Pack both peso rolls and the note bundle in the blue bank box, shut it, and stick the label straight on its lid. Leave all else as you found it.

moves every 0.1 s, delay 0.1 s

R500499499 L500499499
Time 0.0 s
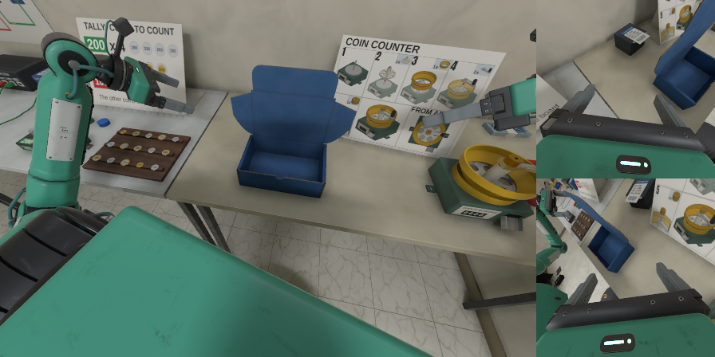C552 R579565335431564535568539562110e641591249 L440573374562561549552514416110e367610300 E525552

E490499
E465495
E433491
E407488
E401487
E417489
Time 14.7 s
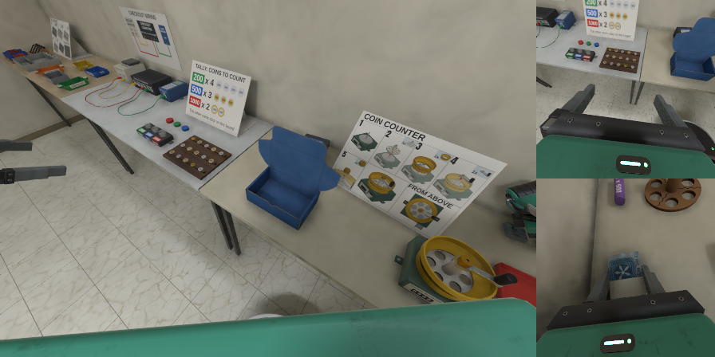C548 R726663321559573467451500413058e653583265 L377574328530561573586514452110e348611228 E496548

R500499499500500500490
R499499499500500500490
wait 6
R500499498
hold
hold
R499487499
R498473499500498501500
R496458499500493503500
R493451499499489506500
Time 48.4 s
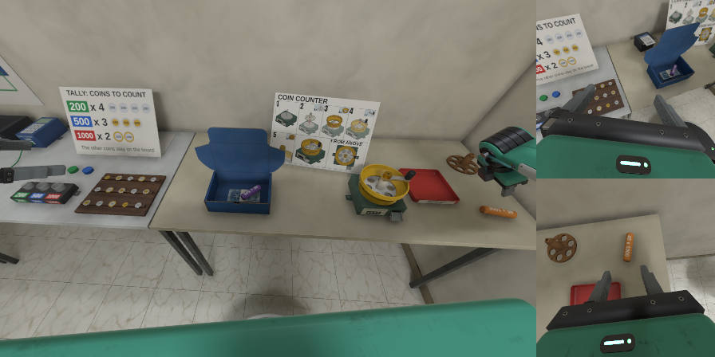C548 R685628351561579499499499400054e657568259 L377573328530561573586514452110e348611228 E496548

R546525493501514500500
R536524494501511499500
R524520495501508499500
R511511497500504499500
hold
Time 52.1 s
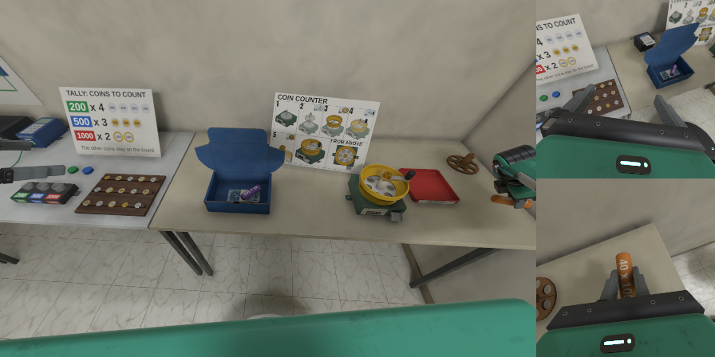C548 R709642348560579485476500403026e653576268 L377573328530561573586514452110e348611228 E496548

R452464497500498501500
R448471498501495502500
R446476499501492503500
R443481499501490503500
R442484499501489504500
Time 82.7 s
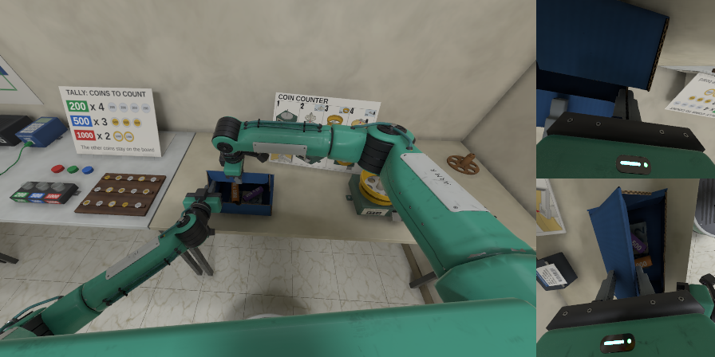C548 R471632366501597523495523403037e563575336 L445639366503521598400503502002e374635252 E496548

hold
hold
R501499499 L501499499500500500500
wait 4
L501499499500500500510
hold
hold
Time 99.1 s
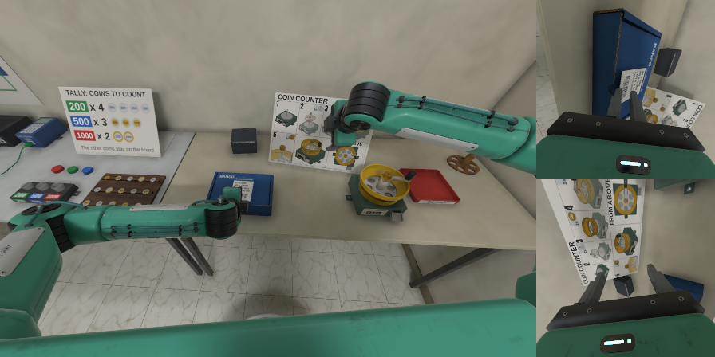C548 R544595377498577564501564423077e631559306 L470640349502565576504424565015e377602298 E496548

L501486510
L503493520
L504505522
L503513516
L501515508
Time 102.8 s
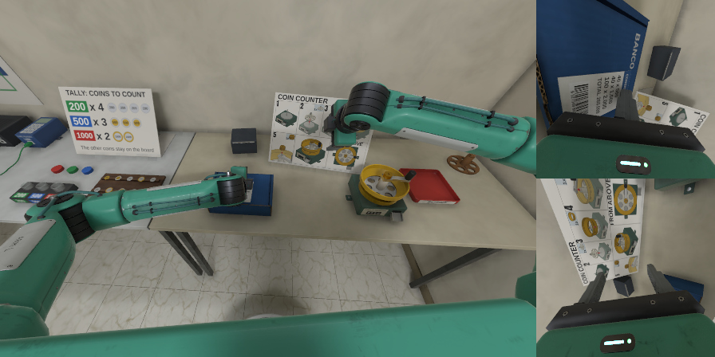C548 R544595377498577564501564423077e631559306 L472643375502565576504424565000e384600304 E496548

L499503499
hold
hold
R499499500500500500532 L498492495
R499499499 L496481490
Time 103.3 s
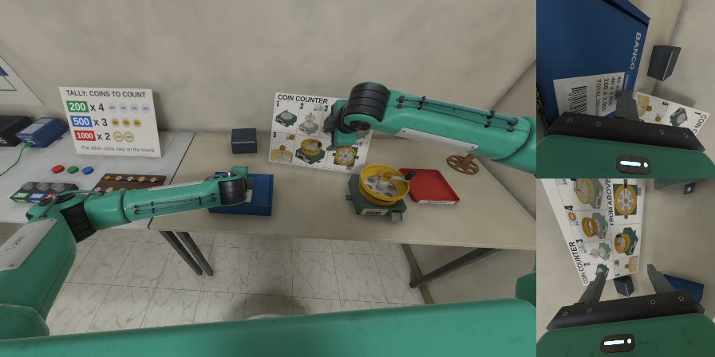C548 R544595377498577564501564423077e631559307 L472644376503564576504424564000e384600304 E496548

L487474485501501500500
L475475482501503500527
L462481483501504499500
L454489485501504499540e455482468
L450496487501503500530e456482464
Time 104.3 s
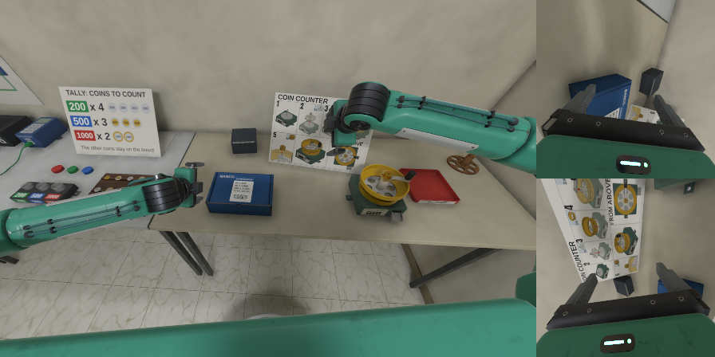C548 R544595377497577564501564423109e632559306 L434632361507564577507423564110e352586277 E496548

L461498486499497501500
L473497488499498501500
L486498493
L496499497500499500500
hold
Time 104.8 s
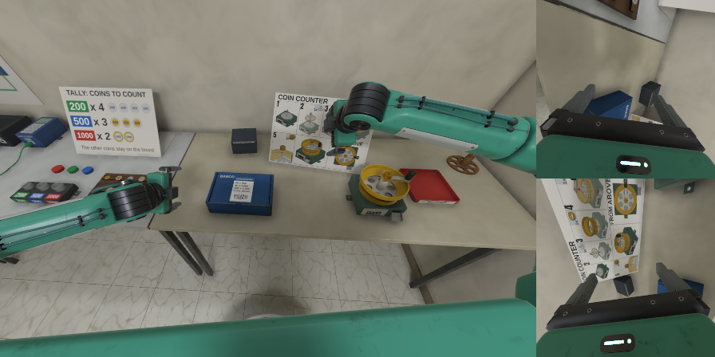C548 R544595377498577564501564423109e632559307 L419631356503565576505424565110e343580262 E496548

hold
hold
L500499498
R501499499
hold
R501499499
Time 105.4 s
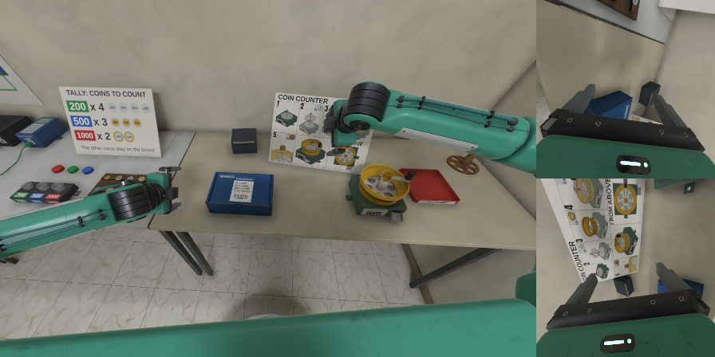C548 R544595377498577564502564423109e632559307 L419631356503565576504424565110e343580262 E496548

hold
hold
hold
hold
hold
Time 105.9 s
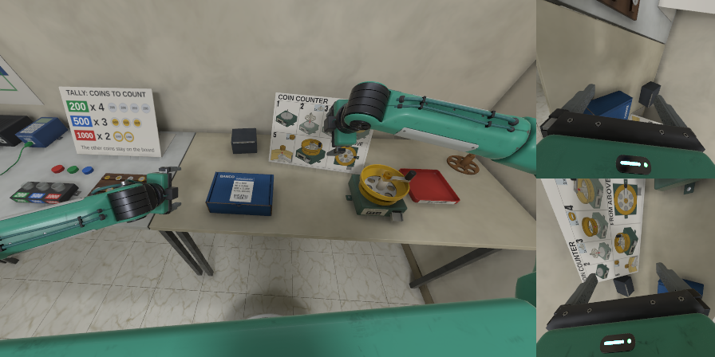C548 R544595377498577564501564423109e632559307 L419631356503565576504424565110e343580262 E496548

hold
hold
hold
hold
hold
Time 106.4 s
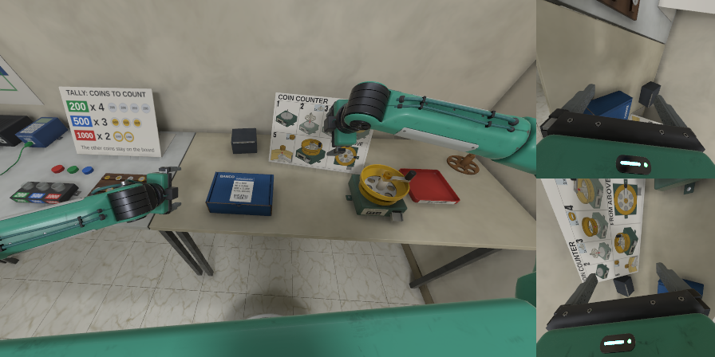C548 R544595377498577564501564423109e632559307 L419631356503565576504424565110e343580262 E496548

done
